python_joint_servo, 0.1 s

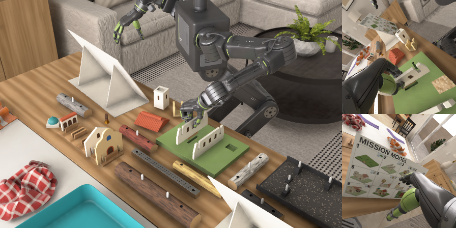R joints 115 27 -77 131 85 -103 102, 364 -47 1011, 1 -1 -100, 100 0 1, 96, tips 15 -12 123, 21 106 124, 4 106 125, -13 107 122, -28 104 102. L joints 66 127 -82 119 139 -61 -87, 226 447 856, 5 -1 -100, -50 87 -3, 3, tips 15 -35 124, 24 -53 126, 6 -53 125, -10 -43 55, -22 -41 51. Torso joints 300. Base. Camera 660 1648 1789, -23 -79 -57, -96 28 0
right.servo_j([2.011, 0.471, -1.352, 2.290, 1.483, -1.799, 1.783])
right.gripper.move(0.096)
right.move_thumb(0.015, -0.012, 0.123)
right.move_index(0.021, 0.106, 0.124)
right.move_middle(0.004, 0.106, 0.125)
right.move_ring(-0.013, 0.107, 0.122)
right.move_little(-0.028, 0.104, 0.102)
left.servo_j([1.149, 2.223, -1.434, 2.070, 2.421, -1.068, -1.514])
left.gripper.move(0.003)
left.move_thumb(0.015, -0.035, 0.124)
left.move_index(0.024, -0.053, 0.126)
left.move_middle(0.006, -0.053, 0.125)
left.move_ring(-0.010, -0.043, 0.055)
left.move_little(-0.022, -0.041, 0.051)
torso.move(0.300)
base.move(0.000, 0.000, 0.000)

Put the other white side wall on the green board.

left.servo_j([1.157, 2.211, -1.476, 2.052, 2.424, -1.057, -1.558])
left.gripper.move(0.000)
left.move_thumb(0.016, -0.047, 0.120)
left.move_index(0.022, -0.047, 0.123)
left.move_middle(0.006, -0.047, 0.121)
left.move_ring(-0.011, -0.043, 0.055)
left.move_little(-0.021, -0.040, 0.051)
